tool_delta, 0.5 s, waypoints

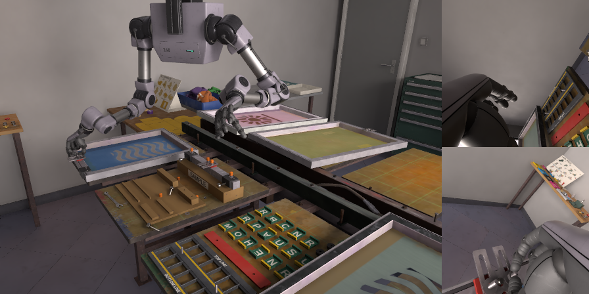R -677 629 1502, 1 100 -1, -96 1 29, 0, tips 15 35 108, 22 55 109, 5 44 69, -11 40 61, -27 38 56. L 37 386 1099, 29 74 -61, 71 26 65, 96, tips 15 12 123, 26 -105 124, 5 -106 125, -16 -106 122, -40 -102 103. Base. Camera 668, 0 36 93, 100 0 0

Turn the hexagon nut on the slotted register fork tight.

R499498500499500547500t501509497i499493496m500500495r500501496l500501497 L500500500500500500500 B500500500
